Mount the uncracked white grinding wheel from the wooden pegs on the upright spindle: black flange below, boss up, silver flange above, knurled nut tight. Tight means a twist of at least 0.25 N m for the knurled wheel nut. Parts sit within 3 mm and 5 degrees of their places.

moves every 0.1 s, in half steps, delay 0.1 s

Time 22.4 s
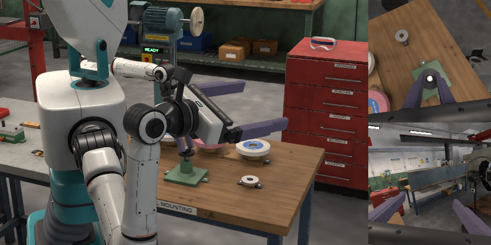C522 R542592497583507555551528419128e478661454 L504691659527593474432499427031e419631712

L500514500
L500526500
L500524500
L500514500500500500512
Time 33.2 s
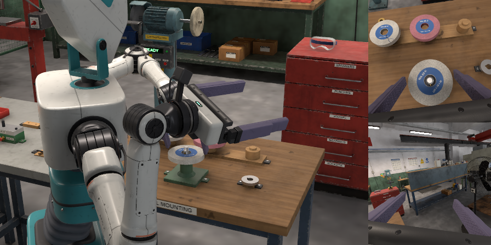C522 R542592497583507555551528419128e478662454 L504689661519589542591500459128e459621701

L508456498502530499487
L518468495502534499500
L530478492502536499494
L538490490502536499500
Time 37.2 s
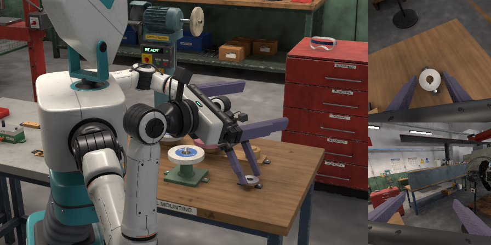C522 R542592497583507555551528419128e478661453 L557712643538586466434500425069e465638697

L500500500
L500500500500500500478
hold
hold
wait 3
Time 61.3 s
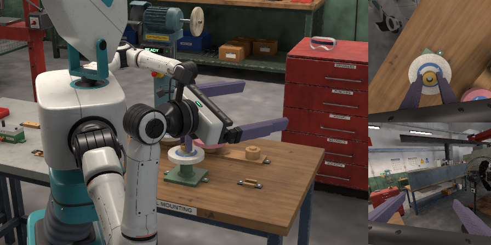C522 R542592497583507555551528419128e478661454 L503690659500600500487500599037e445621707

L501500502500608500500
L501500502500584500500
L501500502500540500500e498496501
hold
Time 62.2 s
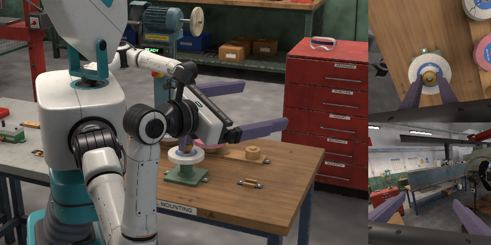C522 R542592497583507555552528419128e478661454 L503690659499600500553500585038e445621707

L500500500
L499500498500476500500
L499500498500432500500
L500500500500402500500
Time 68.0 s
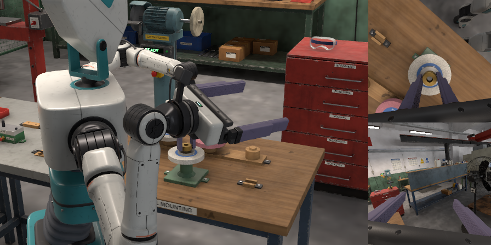C522 R542592497583507555552528419128e478661454 L503690659500600500402500479037e445620707

L501500502500608500500
L501500502500606500500e498502501
L501500502500606500500
L501500502500608500500
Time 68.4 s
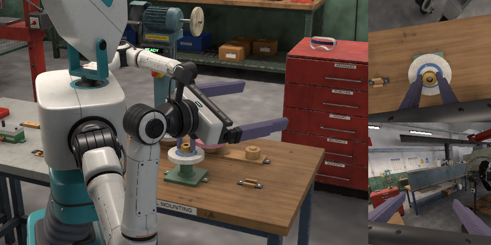C522 R542592497583507555551528419128e478661454 L503690659500600500418500557037e445620707

L501500502500608500500e500498500
L501500502500608500500
L501500502500606500500
L501500502500606500500
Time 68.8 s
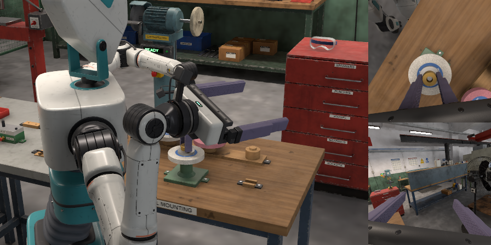C522 R542592497583507555552528419128e478661454 L503690659500600500487500599037e445621707

L501500502500608500500e500498500
L501500502500584500500
L503500501500540500500
hold
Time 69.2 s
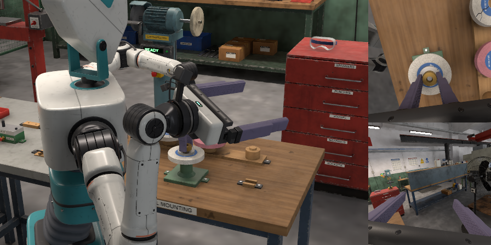C522 R542591497583507555552528419128e478661454 L503690659499600500551500586037e445621707

hold
L501500502500498500510
L501500502500498500509
hold
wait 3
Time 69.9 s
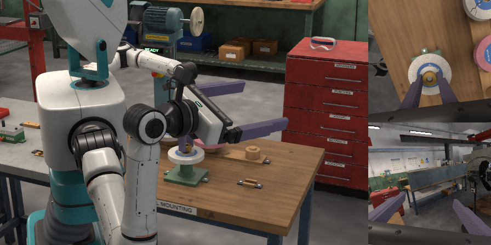C522 R542592497583507555551528419128e478661454 L503690659499600500553500585038e445621707

hold
L499500498500500500500
L499500498500492500500
L500500500500454500500
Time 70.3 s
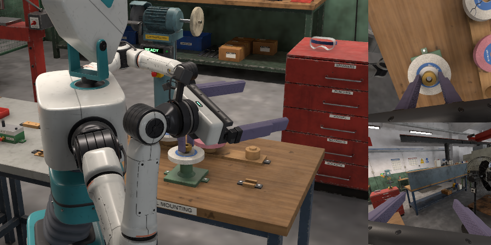C522 R542592497583507555551528419128e478661454 L503690659500600500552500586046e445621707

L500500500500414500500
L500500500500396500500
L500500500500394500500e498496501
L500500500500392500500
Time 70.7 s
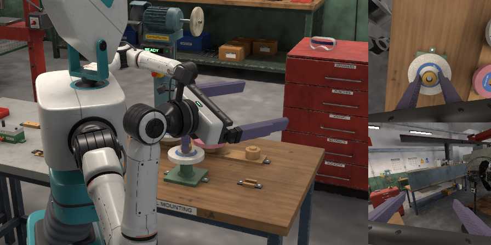C522 R542592497583507555552528419128e478661454 L503690659499600500490500600046e445621707

L500500500500392500500
L500500500500394500500e501492497
L500500500500394500500
L499500498500392500500
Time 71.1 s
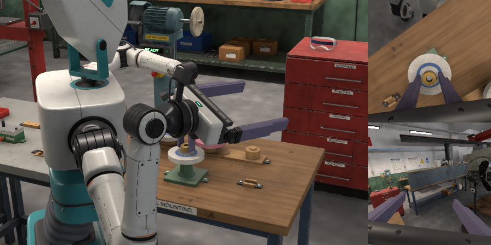C522 R542592497583507555551528419128e478661453 L503690660500600500421500561046e445620707

L500500500500392500500
L500500500500392500500
L500500500500392500500e498494501
L500500500500394500500
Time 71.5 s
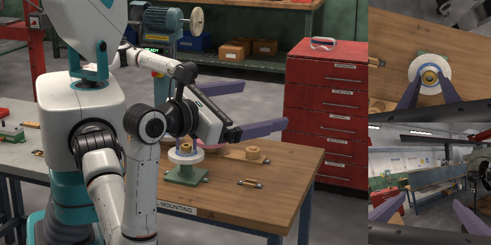C522 R542592497583507555552528419128e478661453 L503690659500600500402500482046e445620707

L502500499500394500500
L502500499500392500500e498496501
L500500500500392500500
L500500500502392499500
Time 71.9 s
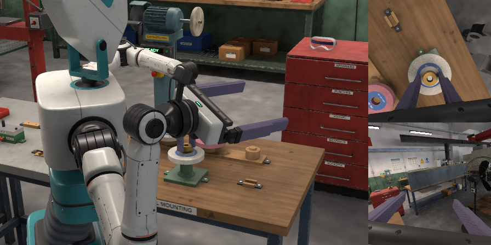C522 R542592497583507555551528419128e478661454 L503690659499600500446499416046e445619707

L500500500502394499500e501490497
L500500500500394500500
L500498500500392500500
L500500500500392500500
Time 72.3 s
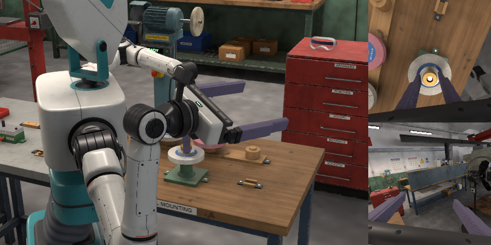C522 R542592497583507555551528419128e478661453 L503690659500600500525500403046e445618707

L500502500500394500500
L500500500500394500500e500494500
L500500500500392500500
L500500500500392500500
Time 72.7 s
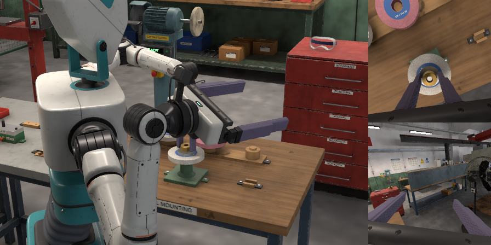C522 R542591497583507555552528419128e478661454 L503690659500600500588500452046e445617707

L500500500500392500500
L500498500500392500500e501490497
L500500500500400500500
L500500500500440500500
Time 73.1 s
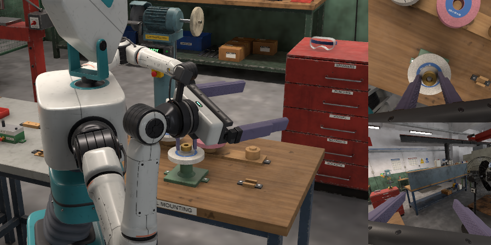C522 R542592497583507555551528419128e478661454 L503690659500600500595500531046e445616707

L500500500501480502500
hold
L499500498500500500479
hold
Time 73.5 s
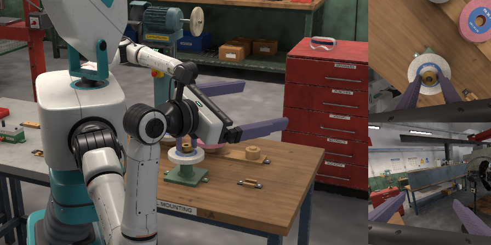C522 R542592497583507555551528419128e478661454 L503690659499600500588500548046e445616707

hold
hold
L501500502
hold
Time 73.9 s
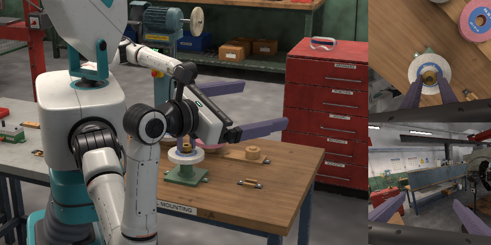C522 R542592497583507555552528419128e478661454 L503690659500600500588500548037e445616707

L501500502500508500500
L501500502500546500500
L501500502500586500500
L501500502500604500500
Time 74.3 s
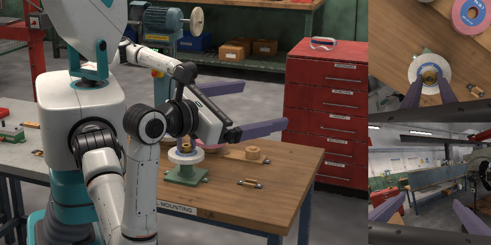C522 R542592497583507555552528419128e478661454 L503690659500600500599500516037e445617707

L501500502500608500500e500500500
L501500502500608500500
L501500502500608500500
L501500502500608500500
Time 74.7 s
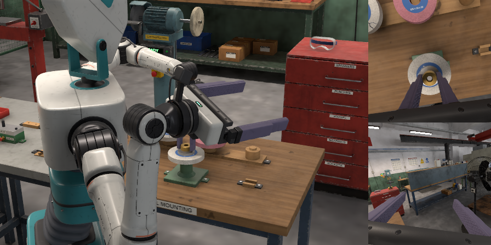C522 R542592497583507555552528419128e478661454 L503690659500600500579500438037e445618707

L501500502500608500500e500500500
L501500502500608500500
L501500502500608500500
L501500502500608500500
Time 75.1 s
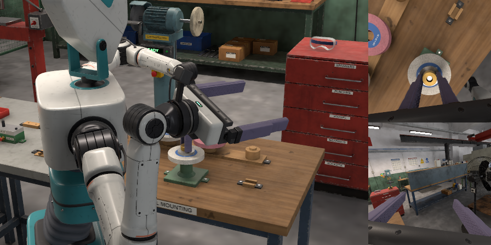C522 R542592497583507555552528419128e478661454 L503690659500600500508500400037e445618707

L501500502500608500500e500502500
L501500502500608500500
L501500502500606500500
L501500502500606500500e498500501
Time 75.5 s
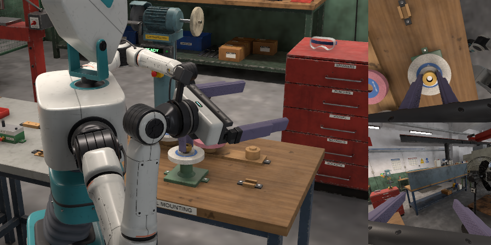C522 R542592497583507555551528419128e478661454 L503690659500600500433500426037e445619707

L501500502500608500500
L501500502500608500500
L501500502500608500500e500500500
L501500502500608500500
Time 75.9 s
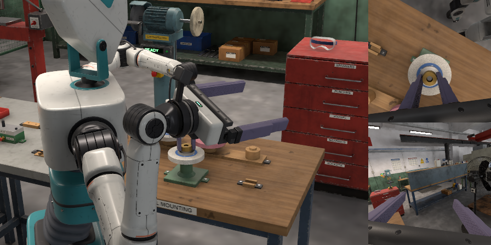C522 R542591497583507555552528419128e478661454 L503691659500600500400500500037e445620707

L501500502500608500500
L501500502500608500500
L501500502500606500500e502500499
L501500502500606500500
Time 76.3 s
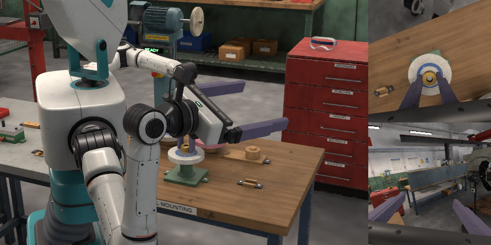C522 R542591497583507555552528419128e478661454 L503691659500600500432500573037e445620707

L501500502500608500500
L501500502500608500500
L501500502500608500500e500500500
L501500502500608500500
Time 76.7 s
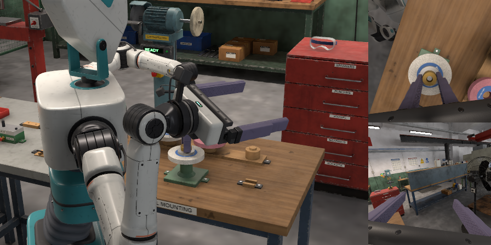C522 R542592497583507555551528419128e478661454 L503691659500600500507500600037e445621707

L501500502500600500500
L501500502500562500500
hold
hold
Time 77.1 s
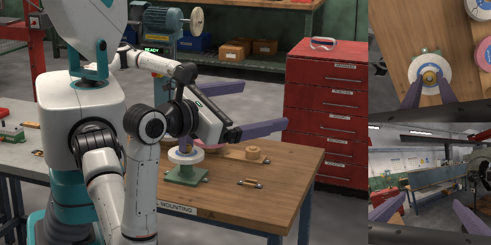C522 R542592497583507555552528419128e478661454 L503691659500600500553500585037e446622707

hold
L501500502500500500510
L501500502500500500509
hold
hold
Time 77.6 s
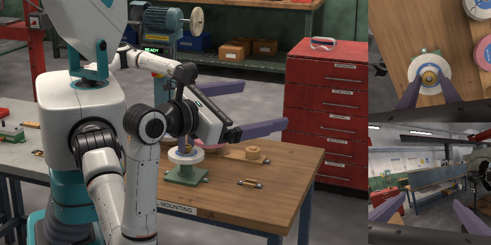C522 R542592497583507555552528419128e478661454 L503691660500600500553500585047e445622707

L499500498500476500500e498494501
L499500498500434500500
L500500500500406500500
L500500500500398500500e499492498
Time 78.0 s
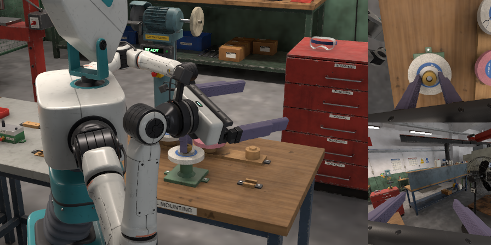C522 R542592497583507555552528419128e478661454 L503691659500600500513500599046e445621707

L500500500500398500500
L500500500500398500500
L500500500500398500500
L500500500500398500500
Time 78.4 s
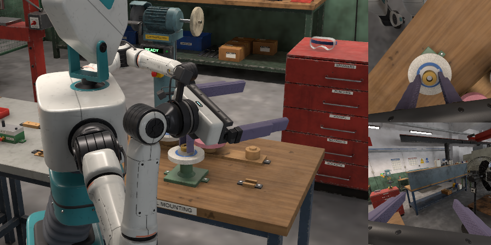C522 R542591497583507555552528419128e478661453 L503691659500600500439500579046e445620707

L499500498500398500500
L499500498500398500500e500492500
L500500500500398500500
L500500500500398500500
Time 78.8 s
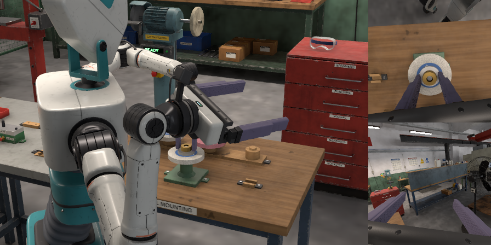C522 R542591497583507555552528419128e478661454 L503691659500600500401500513046e445619707

L500502500500398500500
L500500500500396500500e497496502
L500500500500396500500
L500500500500398500500
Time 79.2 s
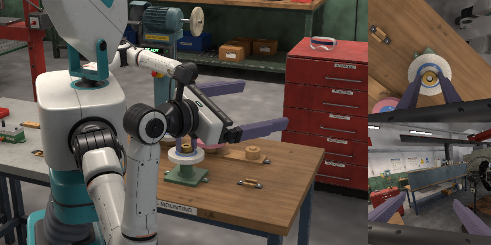C522 R542591497583507555552528419128e478661454 L503691659499600500421500439046e446619707

L500500500500422500500
L500500500500462500500
hold
hold
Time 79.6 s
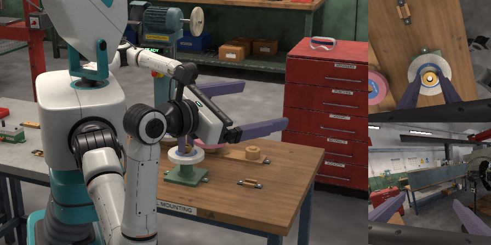C522 R542592497583507555551528419128e478661454 L503691659499600500448500415046e446620707

L500500500500502500479
hold
hold
hold
hold
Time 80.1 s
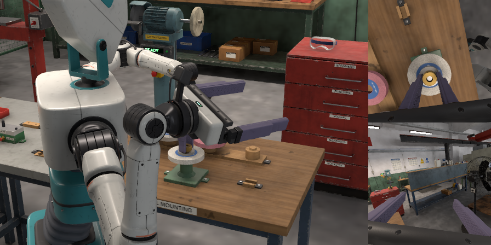C522 R542592497583507555551528419128e478661454 L503691659499600500447499415037e446620707

hold
L501500502502522499500e498496501
L501500502499564498500
L501500502500592500500
L501500502500598500500e500498500
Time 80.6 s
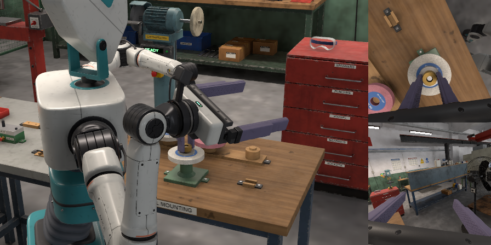C522 R542592497583507555552528419128e478661454 L503691659499600500418499443037e445620707

L500500500500600500500
L500500500500600500500
L500500500500600500500
L500500500500600500500
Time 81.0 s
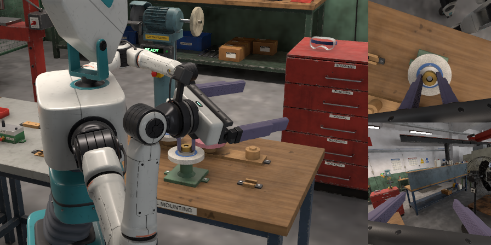C522 R542592497583507555551528419128e478661454 L503691659499600500401499516037e446620707

L500500500500600500500e498498501
L500500500500600500500
L500500500500600500500
L500500500500600500500
